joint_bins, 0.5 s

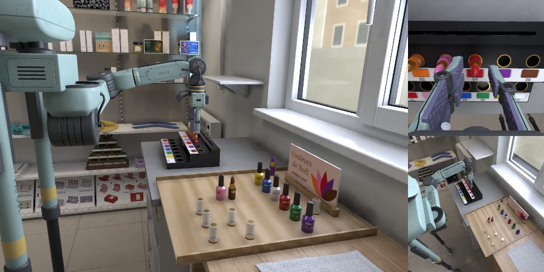R joints -90 100 79 91 -100 -100 -3, 613 374 122, 0 0 -100, 0 -100 0, 35. Torso joints 610. Base. Camera 390 -801 402, 21 95 -25, 98 -21 2

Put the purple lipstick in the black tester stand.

168 140 125 117 118 123 96 75 128 128 128 128
